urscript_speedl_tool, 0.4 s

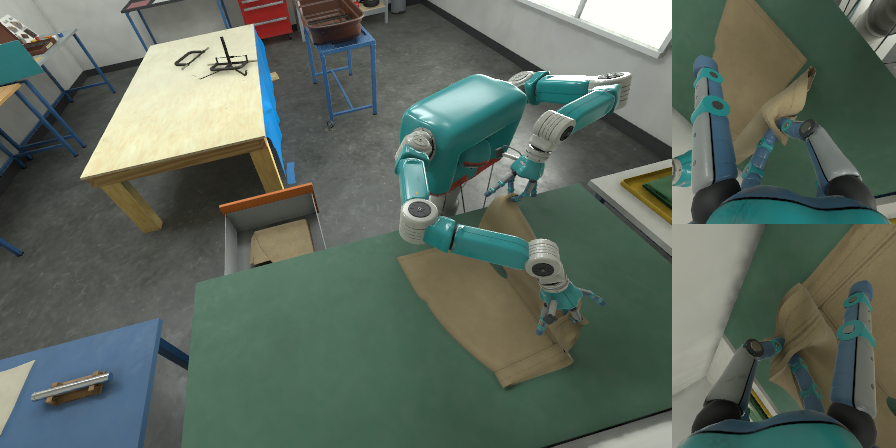R 497 812 324, 49 81 -33, -9 42 90, 1, tips 0 -6 123, 84 0 118, 0 8 122, -75 0 122. L 443 711 667, -27 95 -16, -21 11 97, 1, tips 0 -1 121, 85 0 118, 0 -15 122, -83 0 119. Base. Camera 1190, -9 76 65, 99 12 0

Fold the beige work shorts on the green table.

speedl(in_tool([-0.082, 0.011, 0.037, -0.07, -0.05, -0.10]), a=5) # right
rq_move(255) # right
set_thumb([0.000, 0.000, 0.000]) # right
set_index([0.000, 0.000, 0.000]) # right
set_middle([0.000, 0.000, 0.000]) # right
set_ring([0.000, 0.000, 0.000]) # right
speedl(in_tool([-0.039, 0.002, -0.012, 0.03, -0.01, -0.12]), a=5) # left
rq_move(255) # left
set_thumb([0.000, 0.000, 0.000]) # left
set_index([0.000, 0.000, 0.000]) # left
set_middle([0.000, 0.000, 0.000]) # left
set_ring([0.000, 0.000, 0.000]) # left
set_base([0.012, 0.009, -0.164])
